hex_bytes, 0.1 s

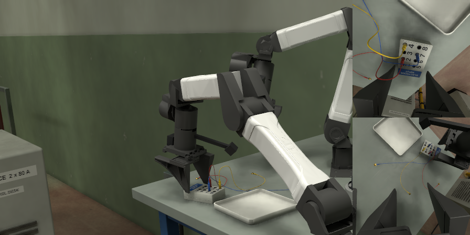R 180 346 1476, -28 91 -32, -96 -27 7, 75. L 11 455 1376, -13 99 10, -63 -1 -78, 75. Camera 491, -2 20 98, 100 9 0

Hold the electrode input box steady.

7FF8008008008008000008118018587FB80D7FE000
